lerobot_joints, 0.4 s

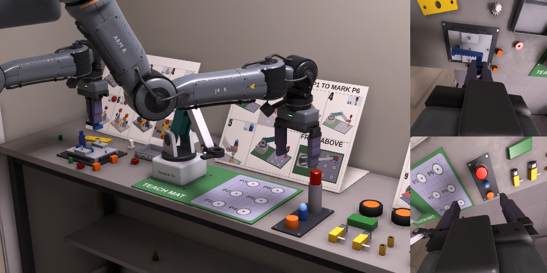R joints 21 6 16 74 -5 -96 -12, 538 -385 163, 0 0 -100, 0 -100 0, 94. L joints -6 4 2 102 32 -98 -25, 387 320 131, -1 0 -100, 13 -99 0, 13. Torso joints 607. Base. Camera -559 -1399 732, 59 74 -33, 77 -63 -3
{"right_j1.pos": 21.0, "right_j2.pos": 5.7, "right_j3.pos": 15.7, "right_j4.pos": 74.1, "right_j5.pos": -5.0, "right_j6.pos": -95.8, "right_j7.pos": -11.7, "right_grip.pos": 100, "left_j1.pos": -5.6, "left_j2.pos": 4.1, "left_j3.pos": 1.6, "left_j4.pos": 101.6, "left_j5.pos": 32.0, "left_j6.pos": -97.6, "left_j7.pos": -25.4, "left_grip.pos": 14, "t1.pos": 607.0, "forward.pos": 0.0, "left.pos": 0.0, "turn_left.pos": 0.0}

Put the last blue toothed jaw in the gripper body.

{"right_j1.pos": 21.0, "right_j2.pos": 5.6, "right_j3.pos": 15.7, "right_j4.pos": 74.1, "right_j5.pos": -5.0, "right_j6.pos": -95.8, "right_j7.pos": -11.7, "right_grip.pos": 100, "left_j1.pos": -3.9, "left_j2.pos": -1.6, "left_j3.pos": 5.1, "left_j4.pos": 92.1, "left_j5.pos": 32.0, "left_j6.pos": -87.7, "left_j7.pos": -24.7, "left_grip.pos": 0, "t1.pos": 607.1, "forward.pos": 0.0, "left.pos": 0.2, "turn_left.pos": 0.0}
